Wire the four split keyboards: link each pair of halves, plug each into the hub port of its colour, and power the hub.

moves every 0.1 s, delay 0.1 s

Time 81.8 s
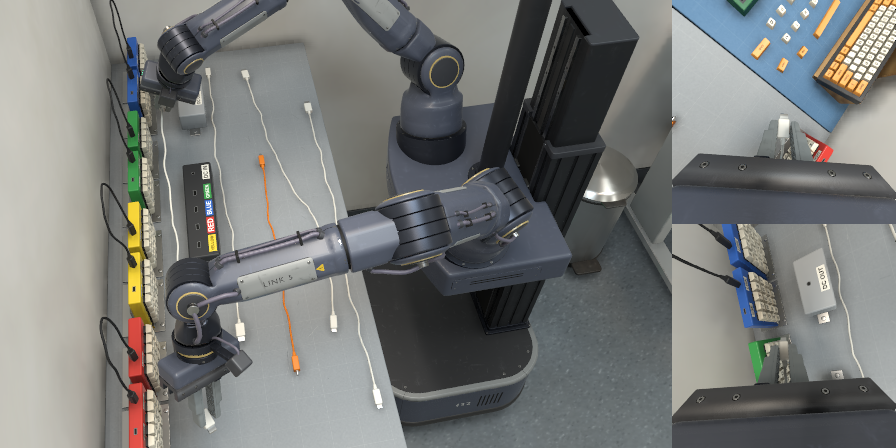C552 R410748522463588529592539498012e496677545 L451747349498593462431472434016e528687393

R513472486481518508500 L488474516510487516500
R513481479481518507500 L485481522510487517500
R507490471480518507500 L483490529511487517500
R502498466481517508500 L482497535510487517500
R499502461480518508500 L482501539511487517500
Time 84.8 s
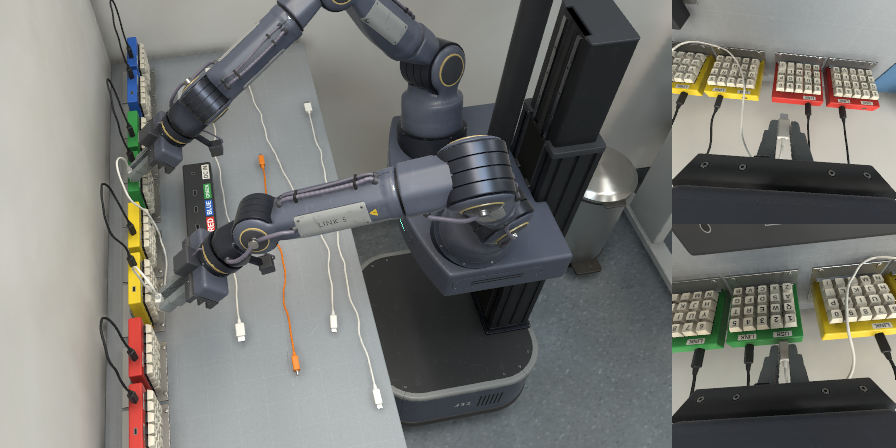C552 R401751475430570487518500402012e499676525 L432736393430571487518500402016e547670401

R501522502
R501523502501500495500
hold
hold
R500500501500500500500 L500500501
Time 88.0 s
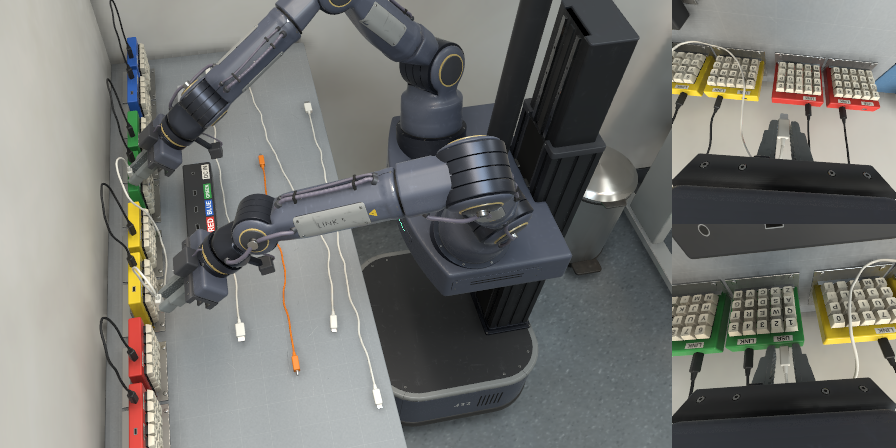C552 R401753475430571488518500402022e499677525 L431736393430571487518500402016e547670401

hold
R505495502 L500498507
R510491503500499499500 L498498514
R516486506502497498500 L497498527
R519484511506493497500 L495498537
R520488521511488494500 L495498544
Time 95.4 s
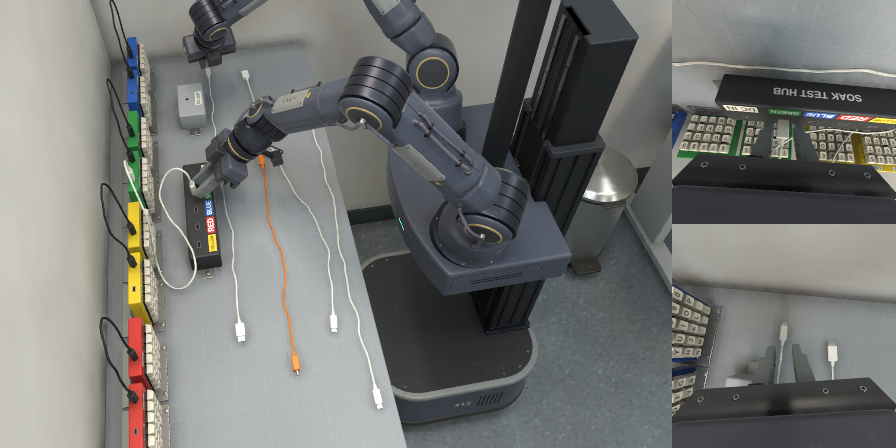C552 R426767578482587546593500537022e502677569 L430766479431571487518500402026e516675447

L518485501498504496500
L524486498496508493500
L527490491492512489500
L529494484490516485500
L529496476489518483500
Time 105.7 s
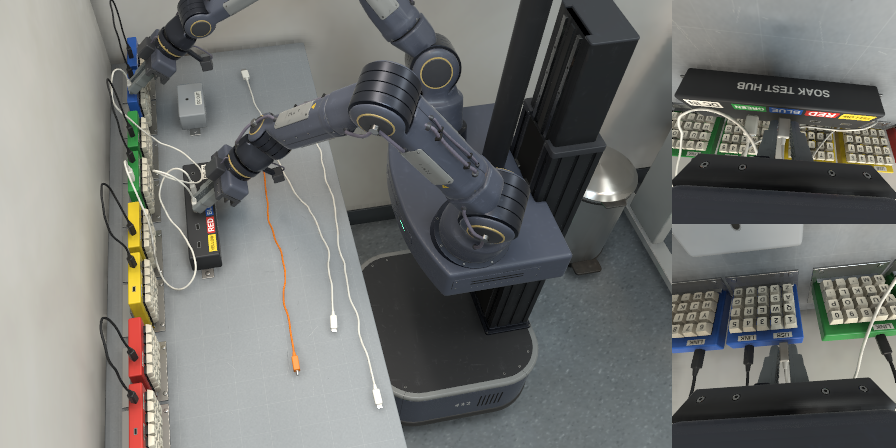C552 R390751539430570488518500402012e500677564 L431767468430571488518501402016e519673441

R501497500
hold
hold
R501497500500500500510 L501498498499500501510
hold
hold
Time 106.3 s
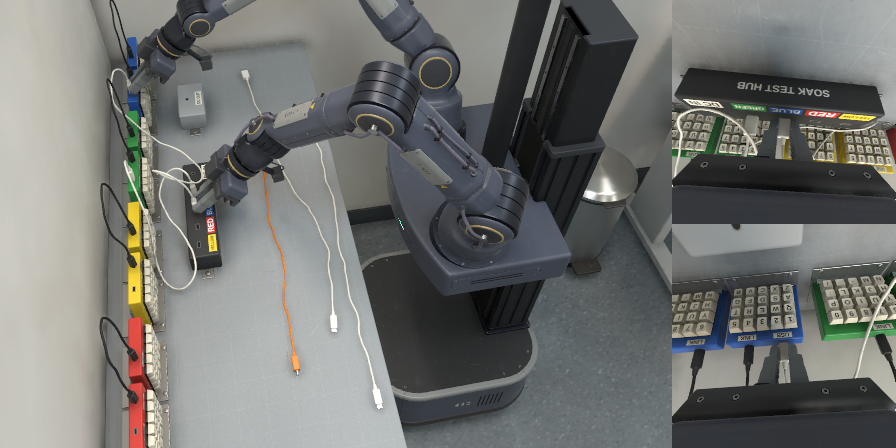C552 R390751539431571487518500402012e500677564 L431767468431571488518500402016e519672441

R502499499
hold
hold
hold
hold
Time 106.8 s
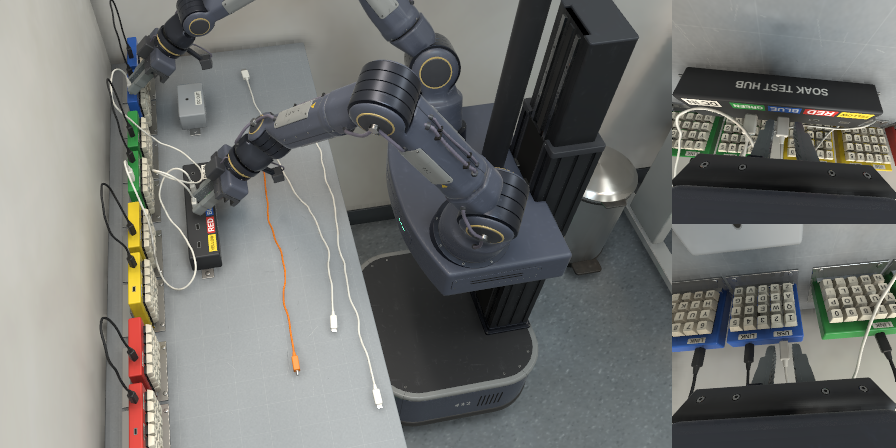C552 R390751539430571487518500402022e500677564 L431766468430570487518500402026e519672441

hold
R505495500 L504495500
R509491501 L509491501500500499493
R518486502503497499500 L518487501499503497500
R527486503506494496500 L525486497496506495500
R535487503510489493500 L531488487493511491500
R541492502513485491500 L536492477491515486500
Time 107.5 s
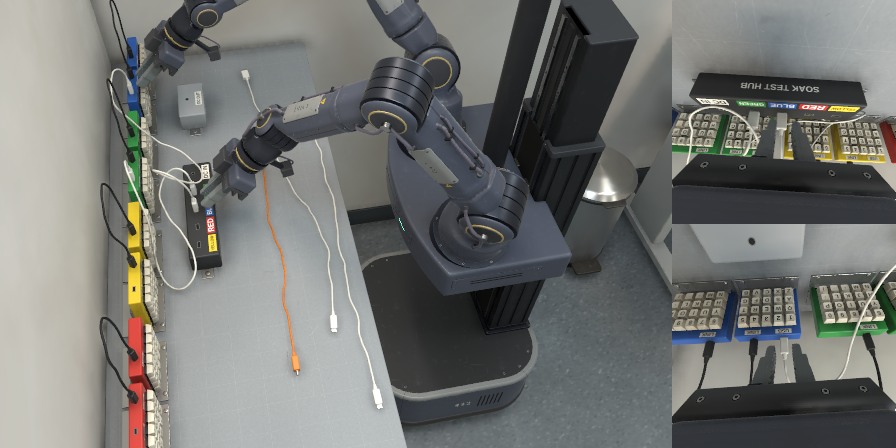C552 R396746540433573488522504402022e506673566 L437762468433573488514497401019e525668438

R545496500515483489500 L539496465490517484500
R548498500516482489500 L542498455489518484500
R548498500516482489500 L542499449489518484500
R547499501516483489500 L541499448489517484500
R547501500516483488500 L541500449489517484500
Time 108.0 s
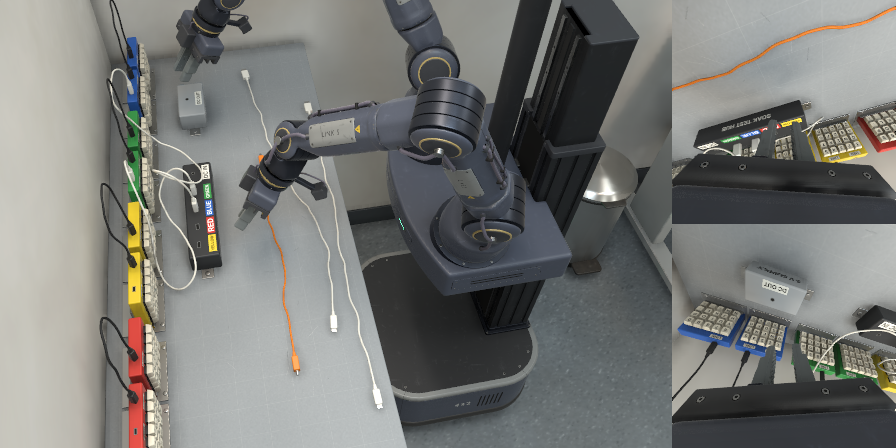C552 R420744541451587491552521417022e519666570 L458759448451587491480479404019e541663420

R548502501517482488500 L543501450489518483500
R548504502517481488500 L543502452488519482500
R548507503517481488500 L542503454488520482500
R547511504517481487500 L542504454488520482500
R547513504517482487500 L542504454488519483500
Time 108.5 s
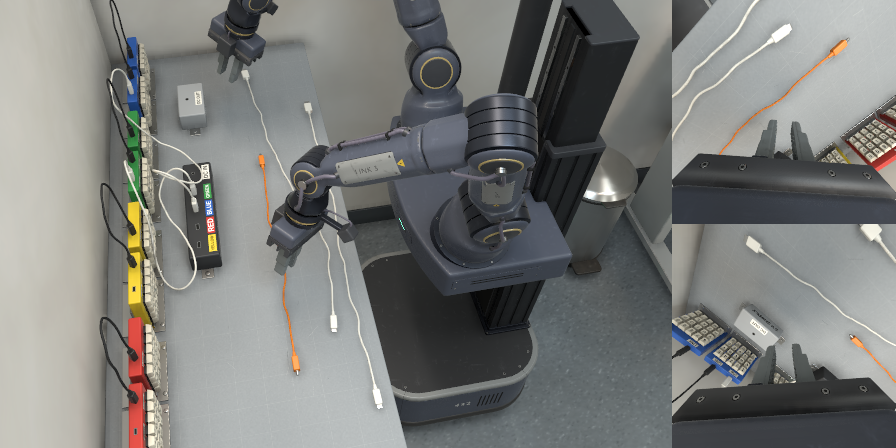C552 R445746542471595507581528448022e528662569 L479760423475596484442473423019e557662412

R547516504517481488500 L542504454488519483500
R546519504517481488500 L541505455488519483500
R545522504517481488500 L541506455487519483500
R544523504517482488500 L539507456488519483500
R543523505516483489500 L537507457488518483500
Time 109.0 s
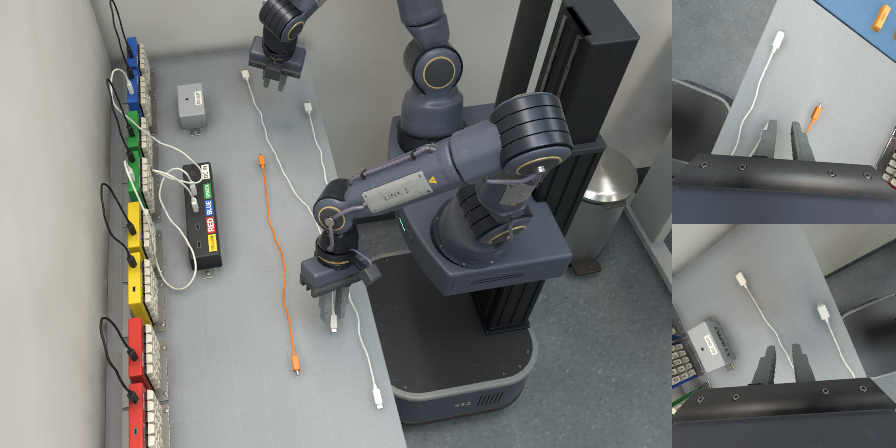C552 R469755544486594530598518488022e531661568 L501763398497595468413482454019e566661411

R539523504515484490500 L535507460489517485500
R531519503512487491500 L528505469491513488500
R520512502507492494500 L517503480494508493500
R509506501503497497500 L508501491497504497500
R504502501501499499500
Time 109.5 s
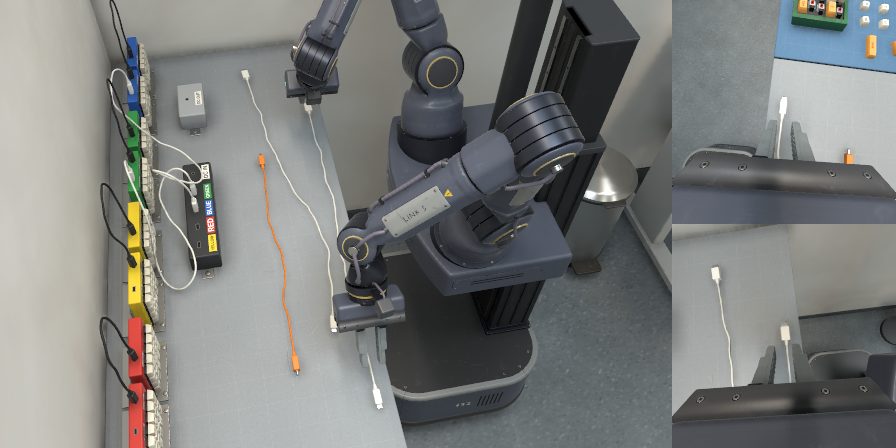C552 R487766545491587549599501516022e525662564 L517766380509587452402499481019e568660411

hold
hold
hold
hold
L500500501
R500500501 L500500502
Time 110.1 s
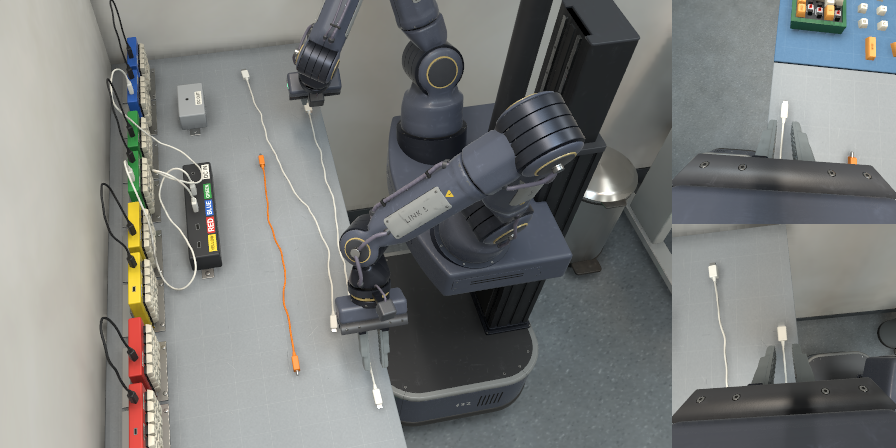C552 R488766545492586550599500517022e524662564 L517766379509587451402500482019e568660411

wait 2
R501500500
hold
R500503502502500501500 L501502498498500499500
R499508506506500501500 L502508495494500499500
R498515511510500502500e471511490 L503516491490500498500
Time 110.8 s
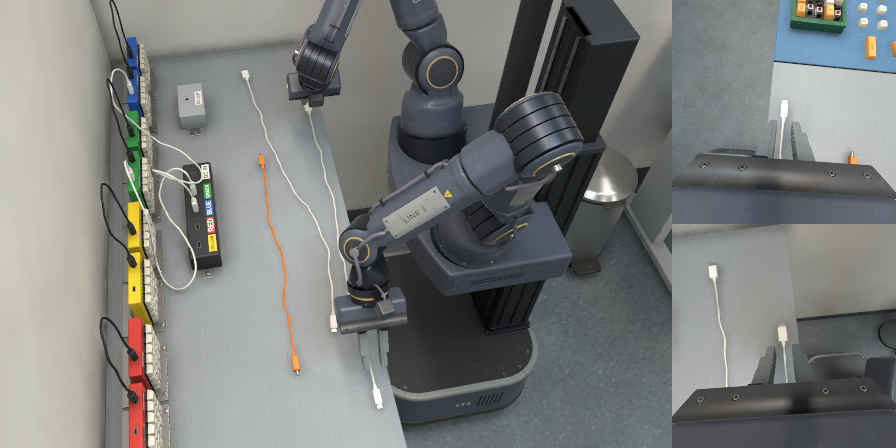C552 R487767546491586550599500517022e523662564 L517767379509586450402500482019e567661410

R497521516515499503500 L504522486485500497500
R497523516516499503500 L503523485484500497500
R498520513512499502500 L502519487488501498500e466517486
R499514509506500501500 L502513492494501499500
R501509506 L503508496
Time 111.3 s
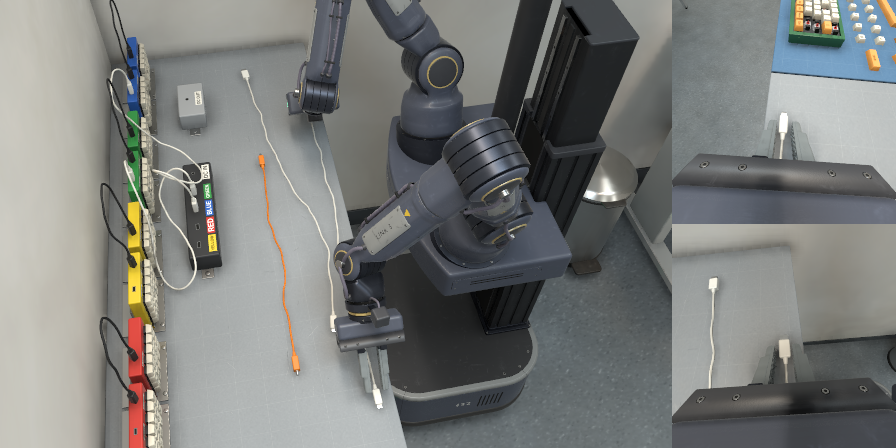C552 R485777552488572569598500518022e505670555 L518777372512572432402500483019e550667404

R500504504500500500478 L502504498499500500481
hold
hold
R501501501
hold
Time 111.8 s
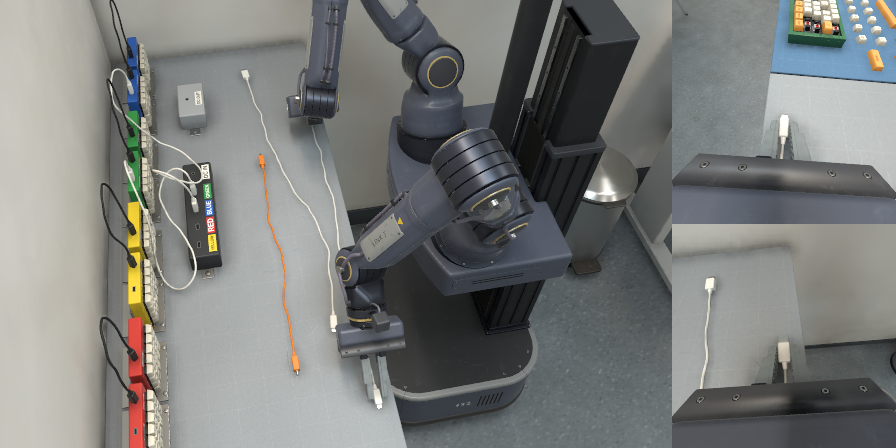C552 R485779554487571570598500518016e502672554 L518779371512571430401500483012e547669403

hold
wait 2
R501492499498502501500 L500492502502498502500
R499481496495504503500 L497481503504495505500
R493465493490508507500 L491465504506492509500
R485454490487511509500 L483454503509489513500
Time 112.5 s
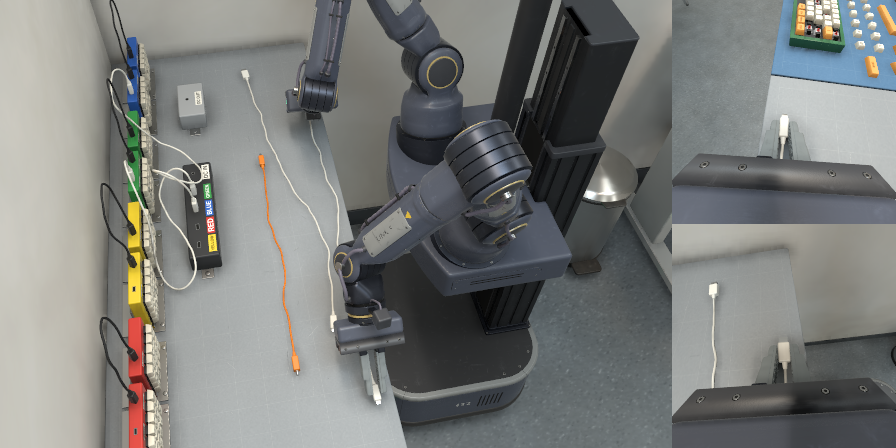C552 R484774553488574567599504514016e507669556 L517774372512574434403496478012e551667404

R475451489486513510500 L472451499510487515500
R465454487485513510500 L463453494511487515500
R455459486485513510500 L454459491511487515500
R449464486485513511500 L449464489510487515500
R444471486486512511500 L444471488509488515500
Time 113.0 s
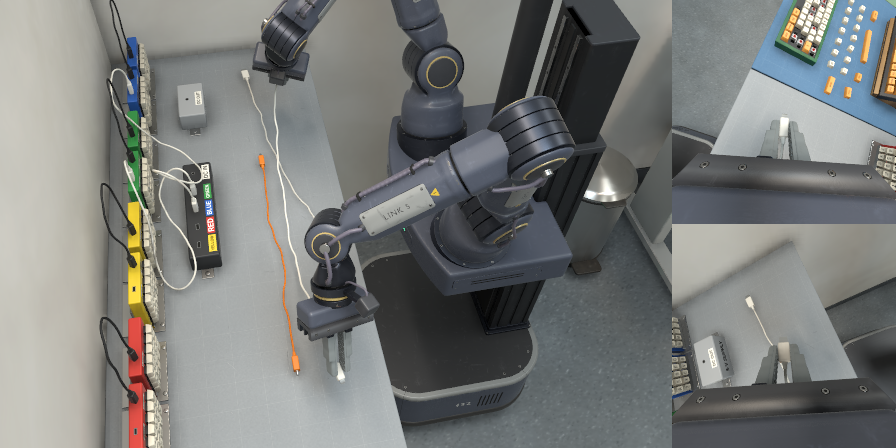C552 R466750546487587548596522486016e525662565 L498750369504587451414478453012e565661410

R443476484486511510500 L443476489509488515500
R442480482486511510500 L442480489509488514500
R441484480487511510500 L441483489509489513500
R441487478488511510500 L441486490508489513500
R442488475487512510500 L441488490509488514500
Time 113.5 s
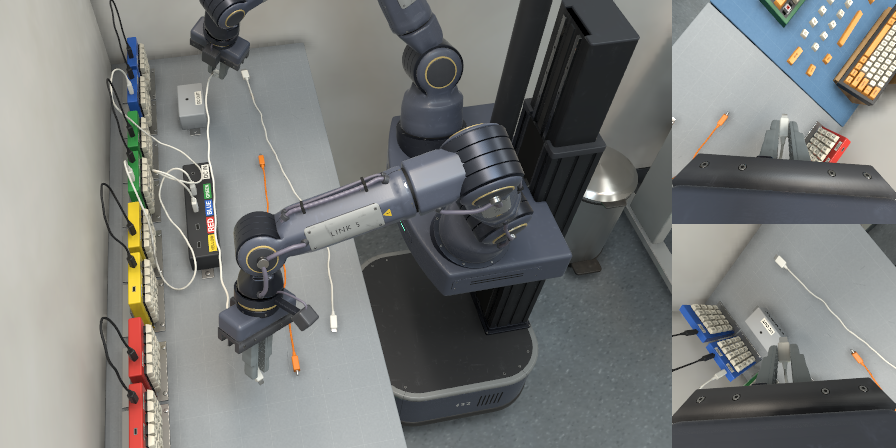C552 R435739536479594528586531459016e514666562 L467739364491594467434469432012e549667404

R451490470485513511500 L445490490510487516500
R464493463483514512500 L453492489510486517500
R482496453484514513500e490506490 L468495489510486517500
R497498444485513512500e497501488 L481498490510487517500
R506500437486511510500 L489499490509488515500
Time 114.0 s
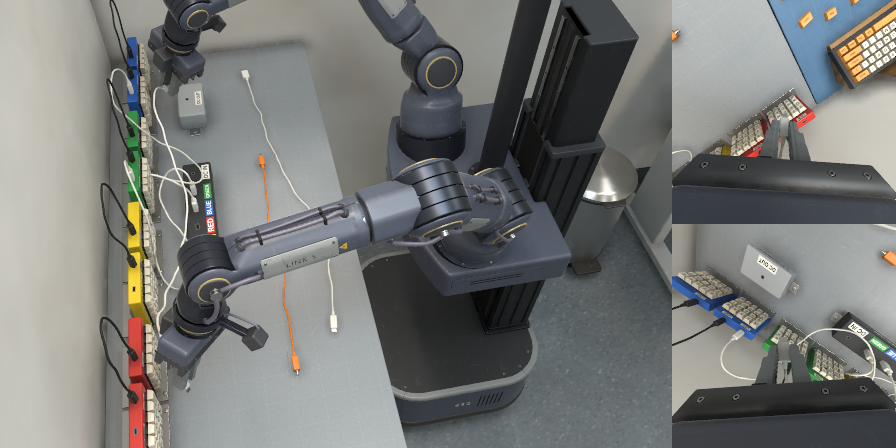C552 R415736516465593509565532431016e502673555 L443736358471593480462469413012e533678399

R510501437487510509500 L494500491508489513500
R513504437487510508500 L494502491508490512500
R516505438487510508500 L494503492508490512500
R522507443487511509500 L493505493509489513500
R529511446487511509500 L491505493509489514500
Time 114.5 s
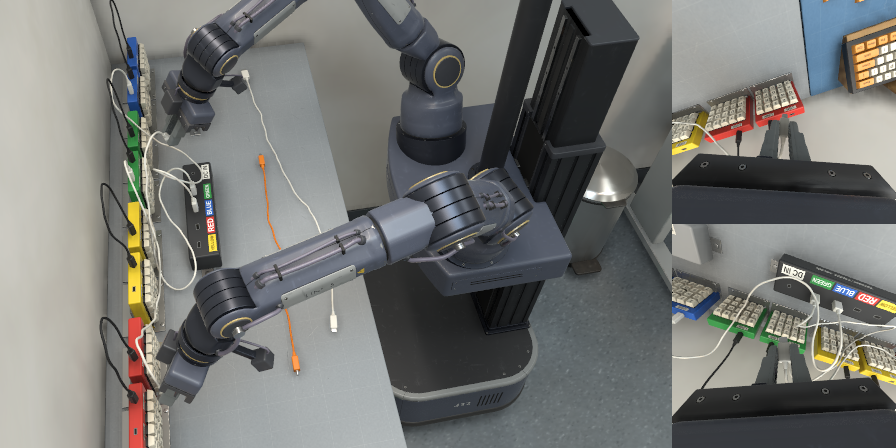C552 R421737482450587496546522414016e503671543 L438738353452587486487478403012e537680394

R532518450487511509500 L489506492509489513500
R531526455486511509500 L485507493509489513500
R520534467486511509500e506502468 L480509493508489513500
R510539477487511508500e501507467 L478510493508489512500
R499532489491508506500 L481508494506492509500
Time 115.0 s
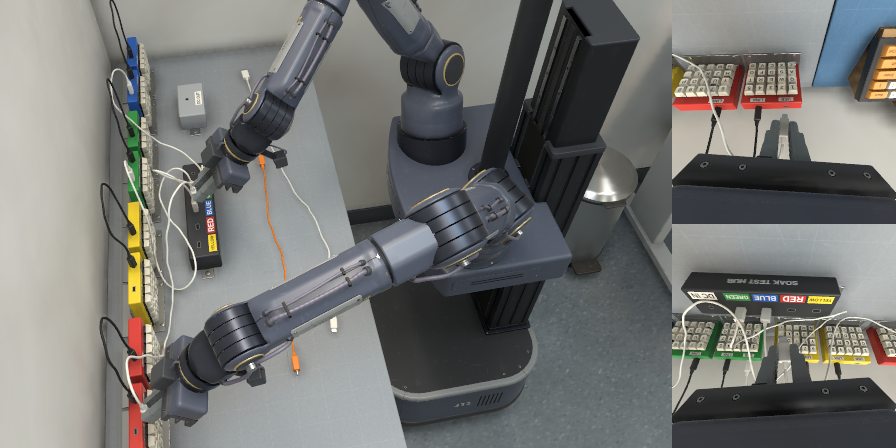C552 R435751459435575489525507403016e509669527 L430742349435575488511494401012e538683390

R495522495494505504500 L486506495503495506500
R495510500496503502500 L493502498501498503500
hold
hold
hold
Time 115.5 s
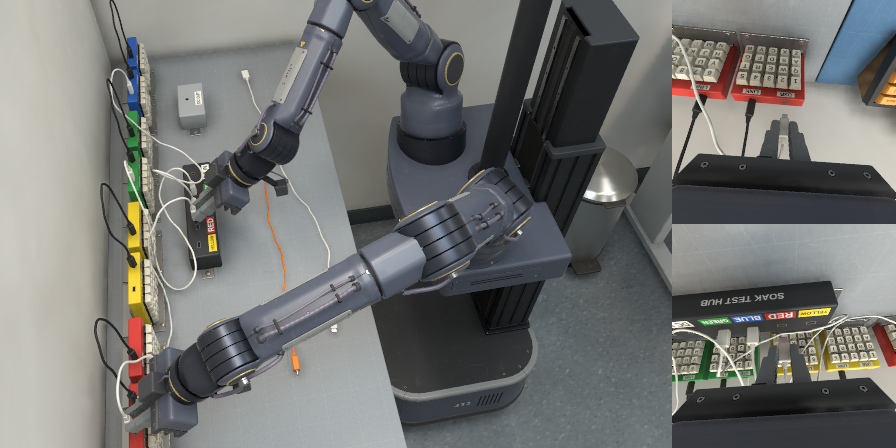C552 R433759457430571487518500402016e508672518 L424745347431571488518500402012e535687388

hold
hold
hold
R501499502 L501498502
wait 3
R500505501 L500504501500500501500
R500510501 L500508502
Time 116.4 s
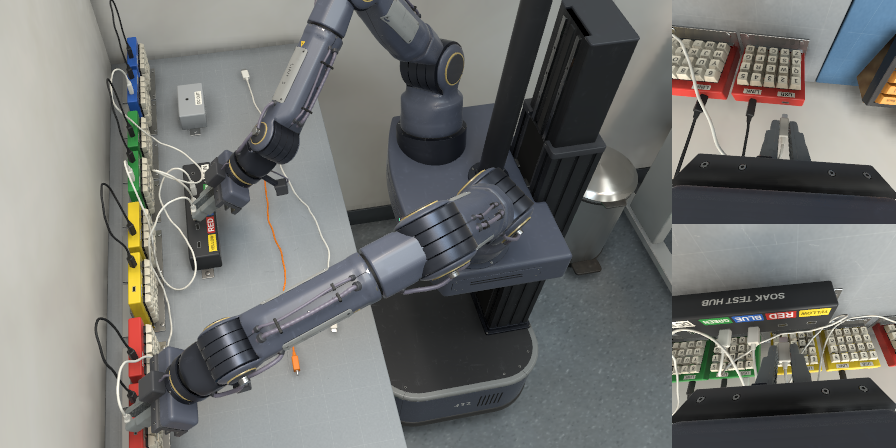C552 R433759457430571488518500402016e508672518 L424745347431571488518500402012e535687388

R501511501 L501510502e500506495
R501508502 L501508502
R501506502 L501506501
R501506501 L501505501
R501508501 L500505501
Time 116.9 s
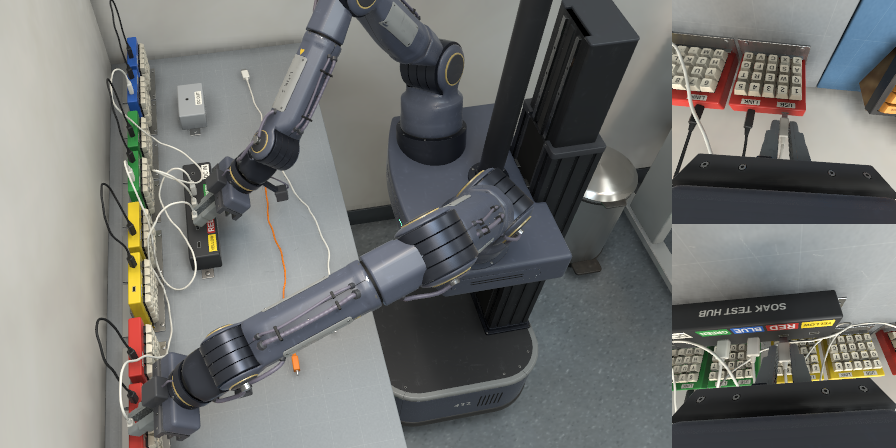C552 R433764457430571488518500402016e507673516 L424749347430571488518500402012e535689386

R501509501 L500508501
R500512501501500498500 L500512501500499498500
R500516501501500497500 L500516501501500497500
R500518502501500496500 L499519501501500496500
R500517502 L500520501
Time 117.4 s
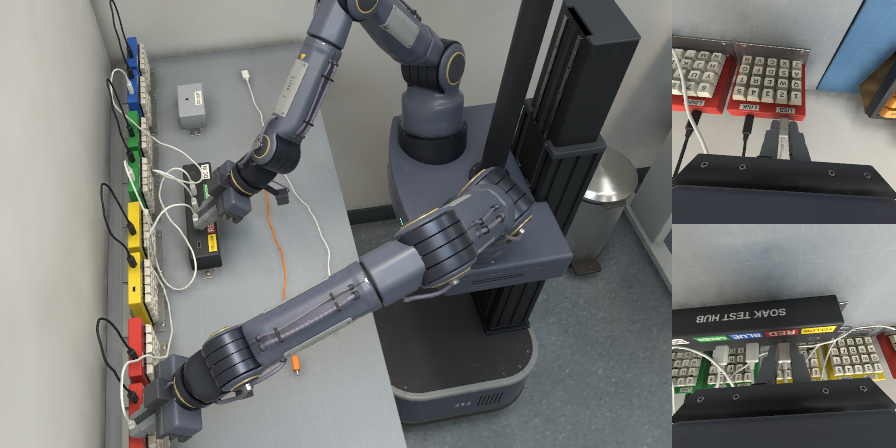C552 R433767457430570487518500402016e507675514 L424751347430570487518500402012e534690386

L500521501501500496500
R500517502501500496500
hold
hold
R500511502501500497500 L500514501501501496500
R500506502 L500508501501501497500
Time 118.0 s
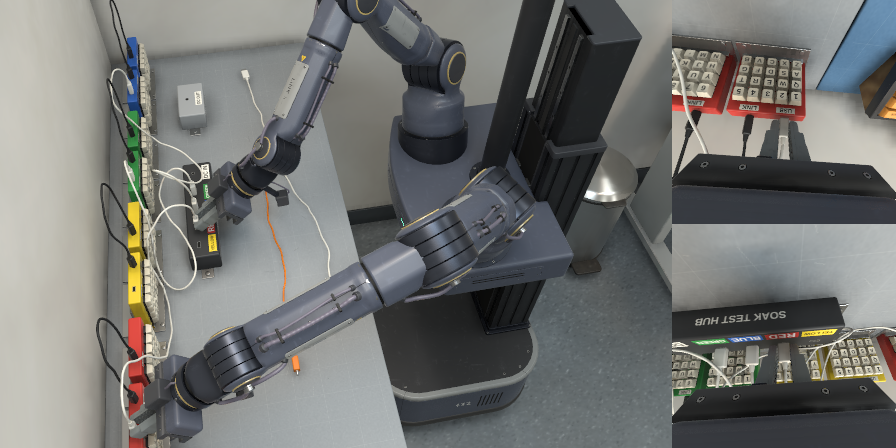C552 R433767457430570487518500402016e506675513 L424751347429570487519500402012e534690386

R501502502500500498500 L500503501501500498500
R501498502500500500500 L500498501500500499500
L500497501
hold
L501497501500500501500
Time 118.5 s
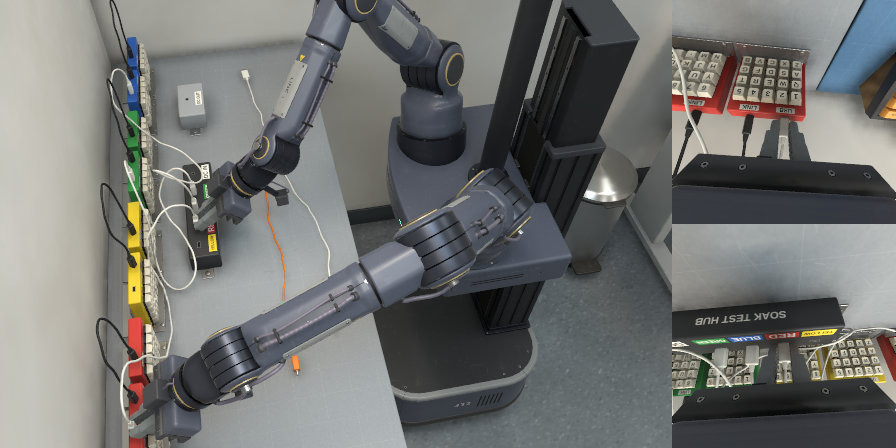C552 R433767457430570487518500402016e507674514 L424751347431571487518500402012e534690386

hold
hold
R501498502500500500510 L500497501500500500510
hold
hold
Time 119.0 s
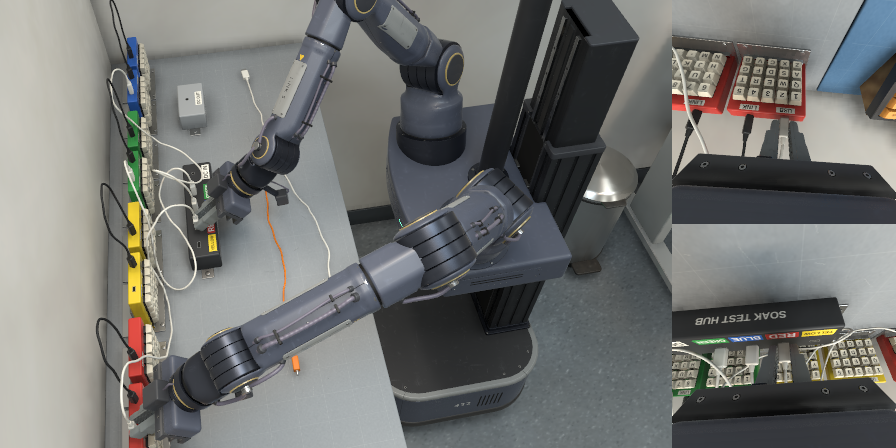C552 R433767457430571487518500402016e507674514 L424751347431571488518501402012e535690386

hold
hold
hold
hold
hold
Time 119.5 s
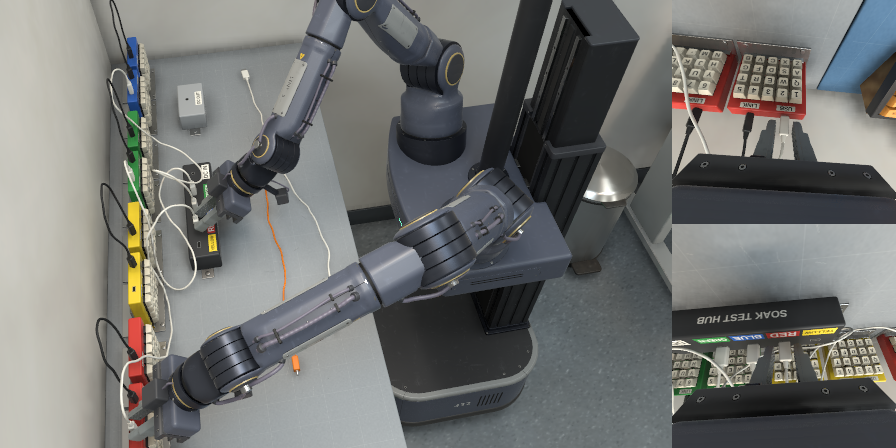C552 R433766457430571487518500402026e507674515 L424751347430571488518501402022e534690386

hold
R504495502 L505495502
R509491503500500500497 L510491503499500500497
R516486506503497498500 L518486506497503498500
R520485512506494496500 L525484511496507495500
R520488524510488494500 L530487518493512490500
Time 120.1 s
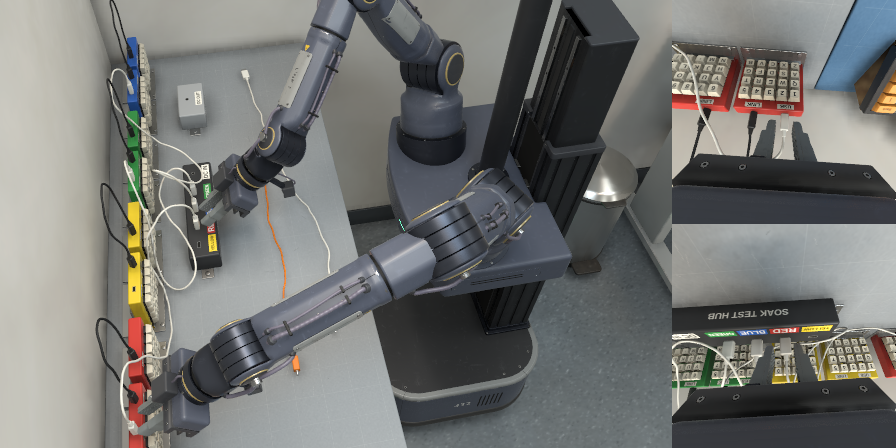C552 R437762459432572487521503402026e509671517 L429747348431572488515498401022e538686387

R518493538514484491500 L534492525489516486500
R513496552516482490500 L535495534487519485500
R509497561517481489500 L535497538488520484500
R507499567517481489500 L535499541488520484500
R506499569517481489500 L535499541488520484500
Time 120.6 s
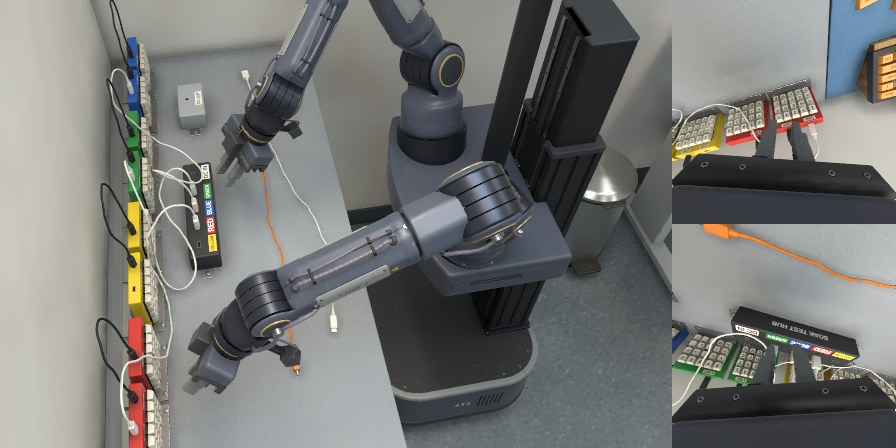C552 R444759483449585490551521417023e511666540 L447744364448585491481478404019e548675394

R506500566517481490500 L534500540488519484500
R505501564518480490500 L534502538487520484500
R505502563518479489500 L535504537487520484500
R505502561518480488500 L536506536487520483500
R505503559518480489500 L535510534487520483500
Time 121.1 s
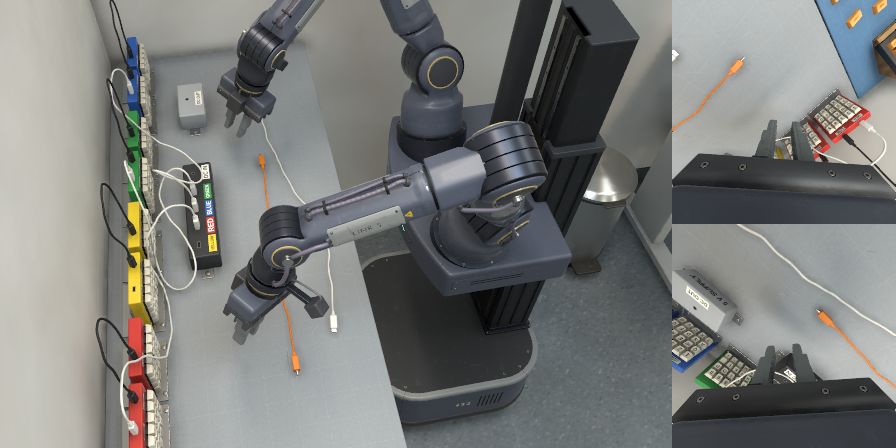C552 R447760517468595504581529449023e516665560 L465745384470594485441469425019e556666403

R504503559518479489500 L535513534487521483500
R504504559518480489500 L535516534488521483500
R503505560519480489500 L535519534487521483500
R502506560519479489500 L535522533487520483500
R501506558518480490500 L534523532487520484500
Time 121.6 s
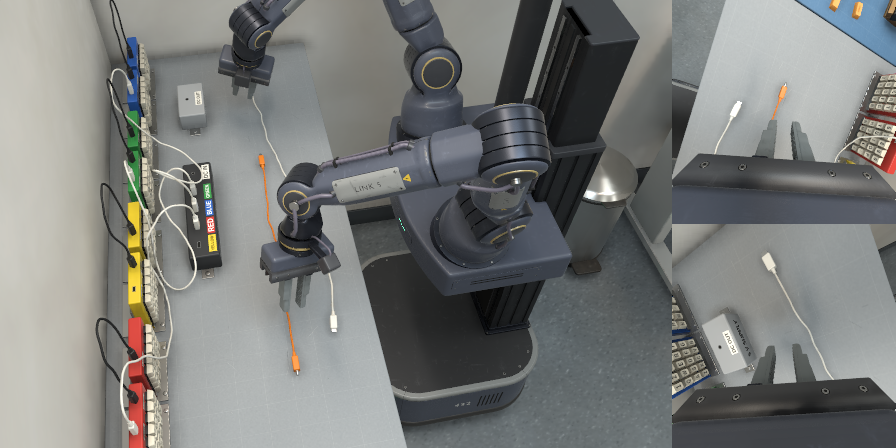C552 R449762549482595527598520492023e518666566 L484754402491594468410478462019e559663408

R500507555517481490500 L532524530488519485500
R499507550516482491500 L529523528489517486500e475506500
R499505539513486493500e494505507 L523519522491514488500
R500503524508491495500 L515512513495509492500
R501501512 L508506506498504496500
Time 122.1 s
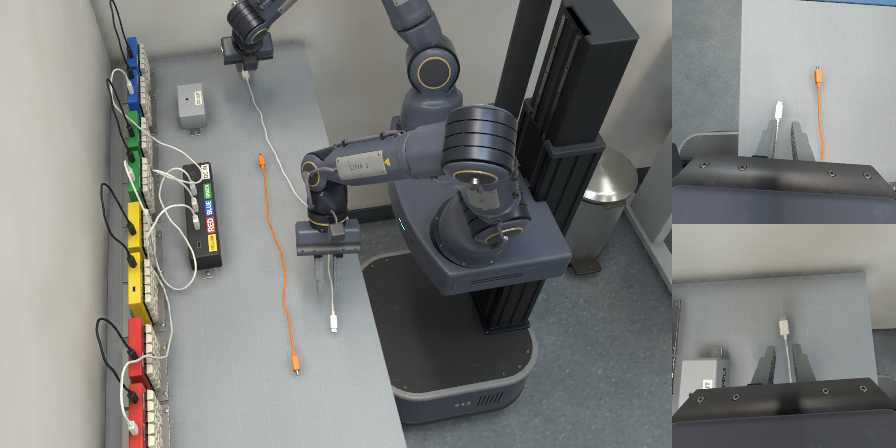C552 R449766574486587546597502525023e516668570 L498765416501587451400498494019e549664410

R500499503501499500500 L503502502
hold
R501499499
hold
hold
L501500499
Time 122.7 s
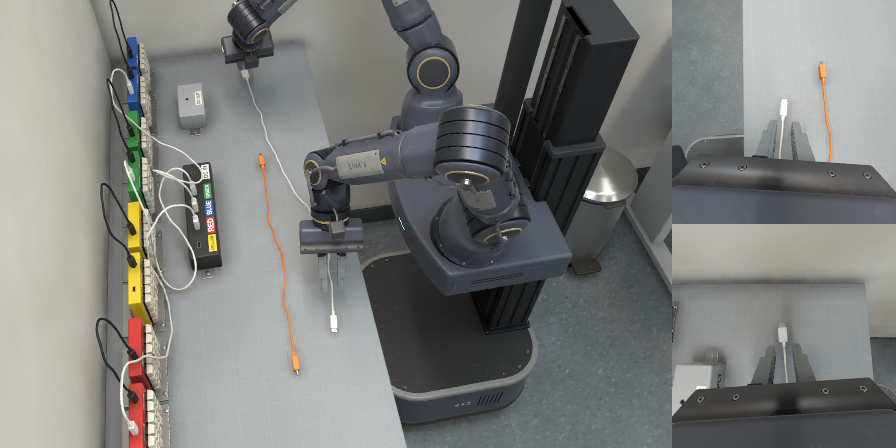C552 R448766576486587548596500527023e515668571 L499766417502587450400500496019e546665410

R501500499
hold
R501499499
hold
hold
R500505503504500501500 L501505496496500500500
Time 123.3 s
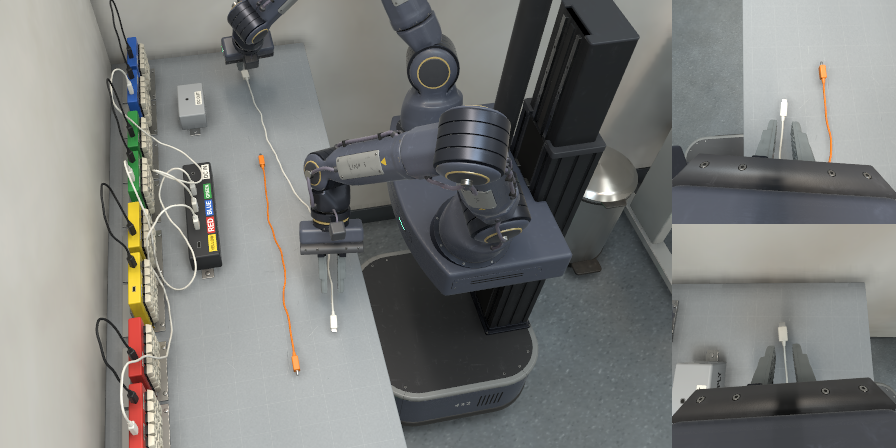C552 R449766576486587548596500527023e515668571 L499766417502587450400500496019e546665410

R499512507508499502500 L501512491492500500500
R497520512513499503500 L501519486486501499500
R495523516517499505500 L502523484483501499500
R496522514514499504500 L502522485486500500500
R497517510508499503500 L501517488491500500500
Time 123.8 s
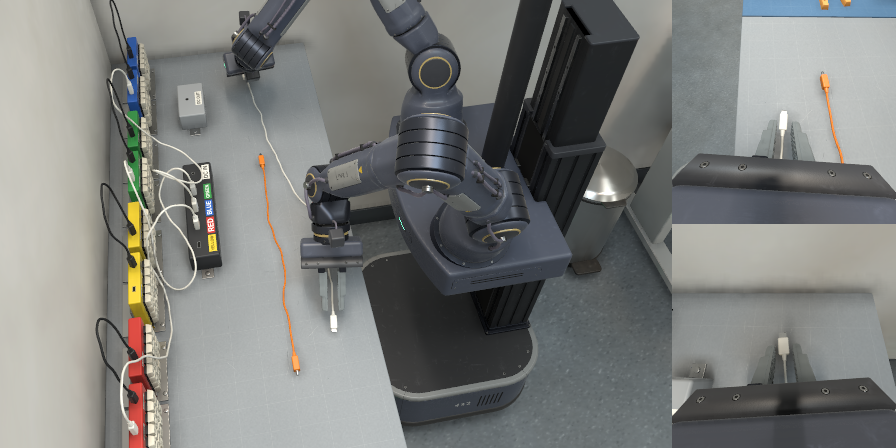C552 R447775581481574564596499529023e507672567 L499775411502575434400500497019e534670412

R499511507504499502500 L502511492495500500500
R500507504502500501477 L501507496498500500481
L501503498
R501500501
hold
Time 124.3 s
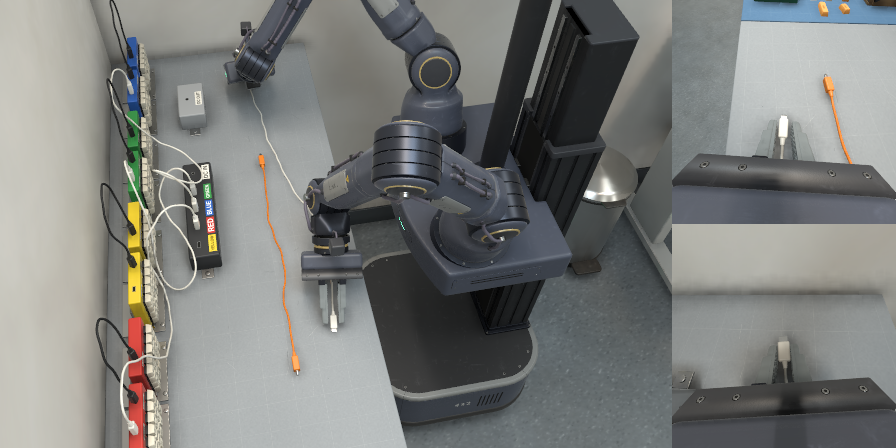C552 R446779584479570568596500529016e501676565 L500779408502570429400500496018e526675413

hold
R501500500
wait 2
R500491498497501501500 L499492502502499502500
R499480496495503502500 L497481503504497504500
R495464493492507505500 L493465503506493508500
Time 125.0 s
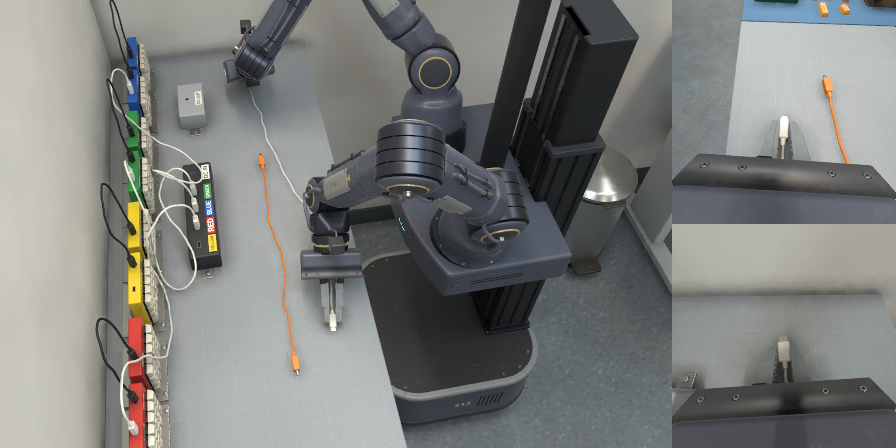C552 R445777584480572567596501528016e502675566 L499777408502571430400498495012e527674413

R491453489490510507500 L486453502508490510500
R485448488488511508500 L476449497509489511500
R479450487487511508500 L467450491510489512500
R474457487487511508500 L459456487510489512500
R471462486487511508500 L453462484509489512500
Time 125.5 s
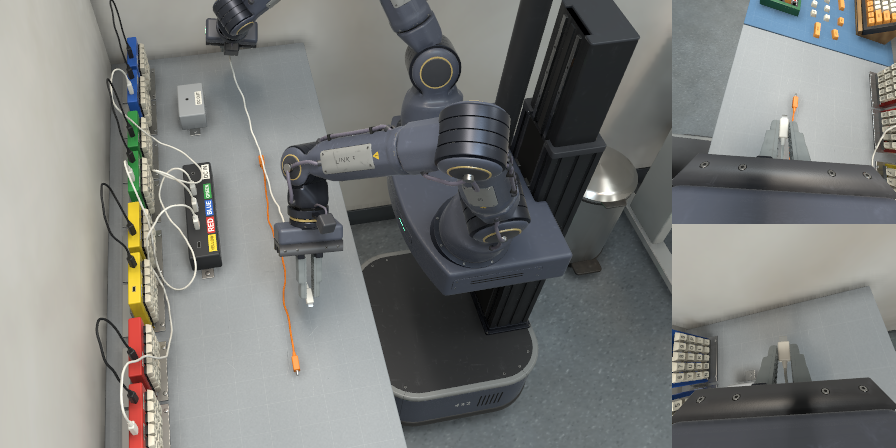C552 R438753578481582554598518508016e514668568 L487753406499582443405482475012e546664411

R468469483488511507500 L449470483508489511500
R465474480488511508500 L444474482509489512500
R465480477488510508500 L442480482509489512500
R466483473488510508500 L442483481508490512500e467520493
R470487466488511508500 L446487480508489512500
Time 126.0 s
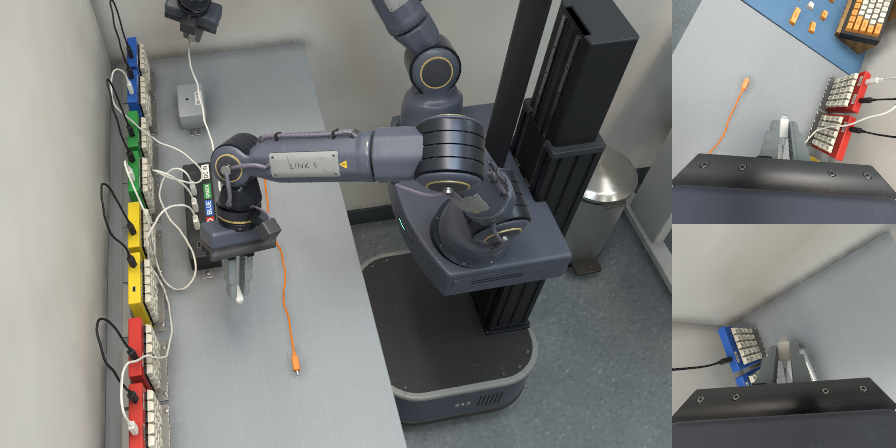C552 R419739567478590538594530483016e508671565 L457739397492590457417470452012e539668410

R476490458486512509500 L452490478510488514500
R487493449485513510500 L465493474511486515500
R498496442484514510500e498499491 L479497471511486515500
R507499438485513509500e501497490 L491500471510487514500
R510501435486511508500e502496487 L496501470510488513500
